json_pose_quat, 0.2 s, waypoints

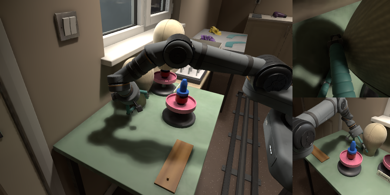R 700 -122 24, 12 -68 -72, 13 -71 69, 109. Camera 335 567 546, 34 -77 -54, -90 -43 4
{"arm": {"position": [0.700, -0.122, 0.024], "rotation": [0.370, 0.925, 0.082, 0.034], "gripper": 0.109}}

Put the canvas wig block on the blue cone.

{"arm": {"position": [0.695, -0.121, 0.045], "rotation": [0.371, 0.924, 0.084, 0.036], "gripper": 0.084}}
